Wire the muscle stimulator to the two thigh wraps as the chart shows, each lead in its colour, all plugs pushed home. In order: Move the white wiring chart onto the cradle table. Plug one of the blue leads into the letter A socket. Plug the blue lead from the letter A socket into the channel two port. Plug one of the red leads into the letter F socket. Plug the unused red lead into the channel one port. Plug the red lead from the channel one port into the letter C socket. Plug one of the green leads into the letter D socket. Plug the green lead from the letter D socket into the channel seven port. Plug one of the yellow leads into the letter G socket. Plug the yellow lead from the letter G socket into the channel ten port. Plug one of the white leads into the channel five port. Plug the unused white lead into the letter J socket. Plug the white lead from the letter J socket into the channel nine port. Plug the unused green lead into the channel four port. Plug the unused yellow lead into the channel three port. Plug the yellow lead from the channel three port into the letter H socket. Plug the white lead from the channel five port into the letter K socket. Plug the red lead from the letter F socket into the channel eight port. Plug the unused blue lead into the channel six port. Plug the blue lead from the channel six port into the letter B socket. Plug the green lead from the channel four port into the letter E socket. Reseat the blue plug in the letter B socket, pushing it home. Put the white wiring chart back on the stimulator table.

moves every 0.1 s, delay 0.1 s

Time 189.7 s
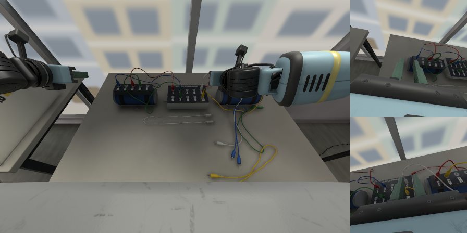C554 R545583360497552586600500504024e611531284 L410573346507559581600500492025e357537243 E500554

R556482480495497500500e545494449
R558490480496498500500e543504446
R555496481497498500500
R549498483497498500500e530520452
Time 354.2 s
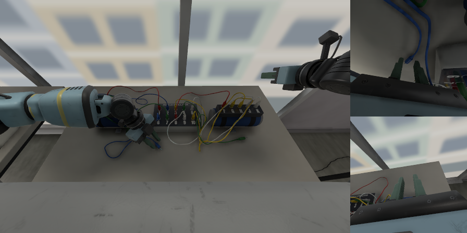C554 R586574346493559581600500509024e641539244 L478629300542588476549500587029e387556285 E500554

L503509498500500499500e502503501
hold
L501505499500500500471
hold
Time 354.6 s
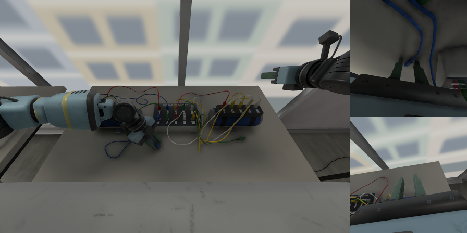C554 R586574347493559581600500509024e641539245 L479631299544587475549500587028e387558286 E500554

hold
hold
hold
hold
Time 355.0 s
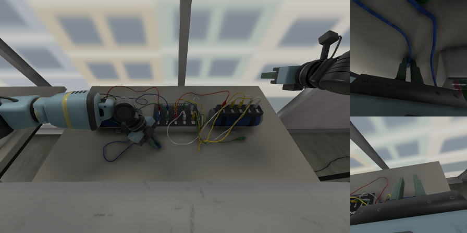C554 R586574347493559581600500509024e641539245 L479631299543587475549501587012e387558286 E500554

L499495501501500502500
L497484502503500505500
L495468504506500511500
L492457504509500516500e510457509
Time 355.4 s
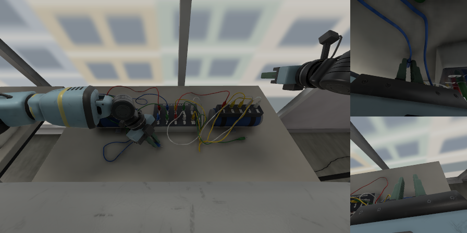C554 R586574346493559581600500509024e641539244 L478626299539590478549500587012e387556286 E500554

L490449505510502519500e514451509
L487447506510503519500e515451505
L482447509512505519500e513452501
L476452511513508520500e513457497
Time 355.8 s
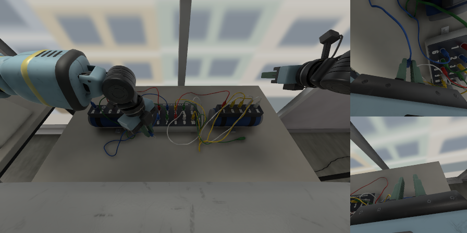C554 R586574346493559581600500509024e641539244 L474606302516598490551500586012e392536289 E500554

L470458515514510521500e510462494
L466466517515510521500e505468491
L462471520517510520500e499473488
L458477521518511521500e494480487
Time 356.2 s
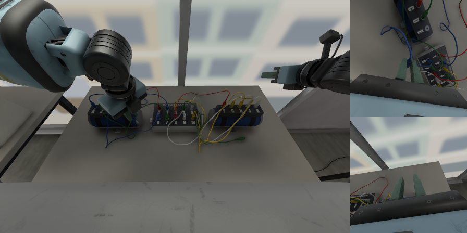C554 R586574346493559581600500509024e641539244 L459586309482597515564500577012e395519286 E500554

L456483522518511520500e489486486
L455487524519511519500
L454493525521511518500
L453500525521511517500
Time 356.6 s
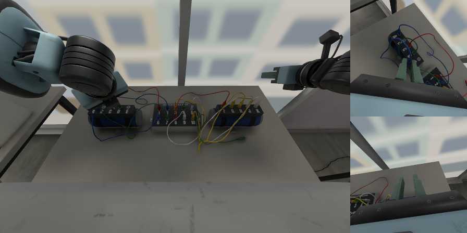C554 R586574346493559581600500509024e641539244 L439579319460580546576500565012e390512279 E500554

L457509523520511515500e474521488
L464519519519510513500e476531493
L478530512513507509500e487532502
L491535505507504504500e497531508
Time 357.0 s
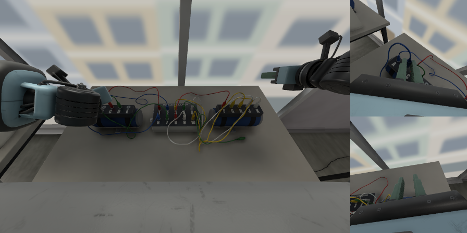C554 R586574347493559581600500509024e641539245 L422585328455553571585500553012e380521274 E500554

L498528502e499526507
L500518500501501500500e499519504
L500509499
L499503500500500500500
